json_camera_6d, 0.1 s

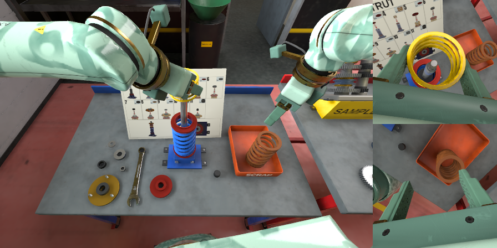R 242 -33 443, -8 54 84, 64 -62 46, 70. L -6 -95 390, 40 -4 92, 82 46 -34, 70. Base. Head -10 53. Camera 642, 0 -60 -80
{"right": {"position": [0.242, -0.033, 0.443], "rotation": [-0.763, -0.575, 0.296, 0.642, -0.615, 0.458], "gripper": 0.070}, "left": {"position": [-0.006, -0.095, 0.390], "rotation": [0.406, -0.888, -0.217, 0.823, 0.458, -0.335], "gripper": 0.070}, "base": [0.000, 0.000, 0.000], "head": [-0.176, 0.924]}

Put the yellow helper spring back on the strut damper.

{"right": {"position": [0.242, -0.033, 0.443], "rotation": [-0.763, -0.575, 0.296, 0.642, -0.615, 0.458], "gripper": 0.070}, "left": {"position": [-0.006, -0.068, 0.425], "rotation": [0.406, -0.887, -0.218, 0.823, 0.459, -0.336], "gripper": 0.060}, "base": [0.000, 0.000, 0.000], "head": [-0.173, 0.926]}
